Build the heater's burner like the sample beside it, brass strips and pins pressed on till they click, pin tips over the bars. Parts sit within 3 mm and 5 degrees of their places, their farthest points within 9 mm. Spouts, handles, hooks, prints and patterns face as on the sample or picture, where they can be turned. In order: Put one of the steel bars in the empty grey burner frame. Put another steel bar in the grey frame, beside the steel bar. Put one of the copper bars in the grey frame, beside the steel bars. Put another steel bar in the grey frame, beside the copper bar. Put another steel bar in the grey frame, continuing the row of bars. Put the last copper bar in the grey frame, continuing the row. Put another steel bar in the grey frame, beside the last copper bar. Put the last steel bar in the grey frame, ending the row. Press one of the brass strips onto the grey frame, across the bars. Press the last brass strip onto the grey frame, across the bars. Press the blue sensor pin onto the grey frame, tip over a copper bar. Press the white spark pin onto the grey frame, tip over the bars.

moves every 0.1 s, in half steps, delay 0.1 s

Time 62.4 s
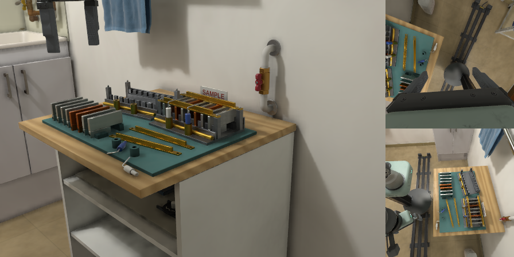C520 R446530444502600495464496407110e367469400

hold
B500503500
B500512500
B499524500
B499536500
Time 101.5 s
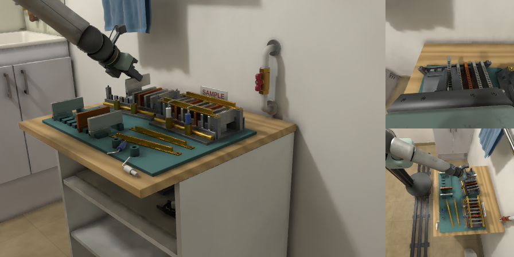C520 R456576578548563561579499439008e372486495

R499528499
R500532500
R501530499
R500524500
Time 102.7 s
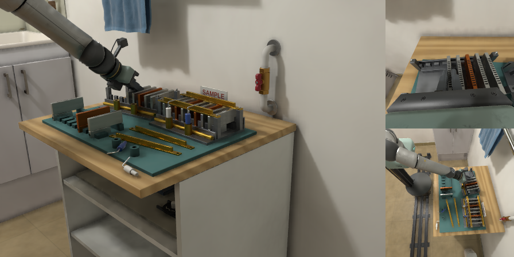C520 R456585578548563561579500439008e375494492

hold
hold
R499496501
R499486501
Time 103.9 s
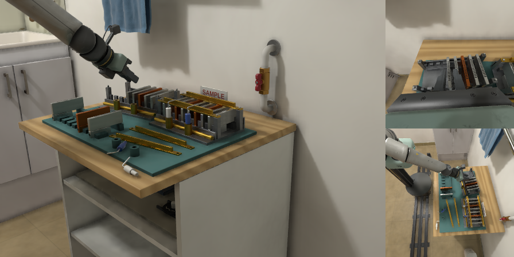C520 R450575567549564559577499436017e364483483

R448500398500508500500
R448502398501508501500
R451504404501508501500
R456506416500508500500
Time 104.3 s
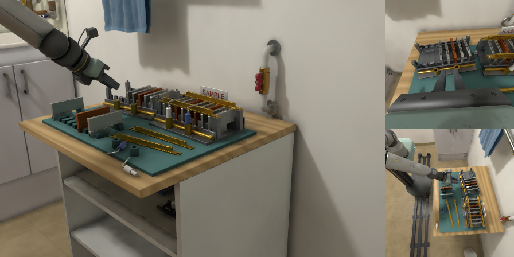C520 R438574545553564556573500431017e351483463

R461512424500506500500
R470522443499504501500
R479530459
R490538480500502500500
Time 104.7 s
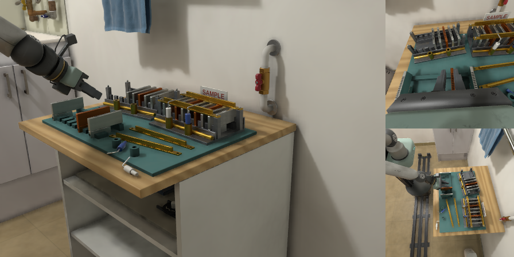C520 R431578530555564553570499428017e342486453

R496540493
R500534500
R500526500
R500514500
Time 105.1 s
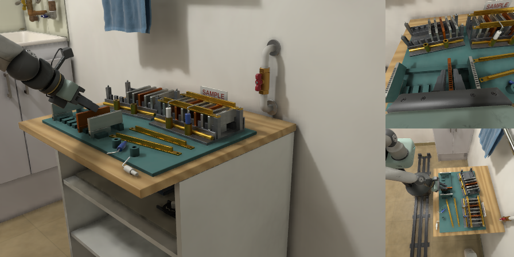C520 R430586528555564553569500428017e343495449

hold
hold
R500500500500500500483
hold
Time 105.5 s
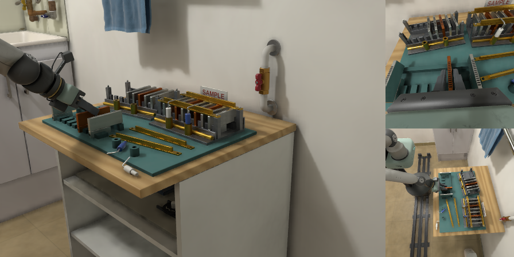C520 R430587528555564553569500428015e343495448

hold
hold
R500498500
R500484500
R503470503
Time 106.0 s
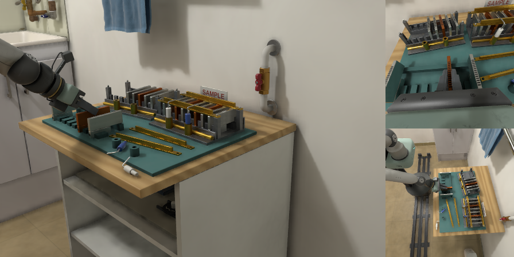C520 R430586528555564553569500428008e343494449

R506458516500498500500
R512454535
R524458565500496500500
R535464590500492500500
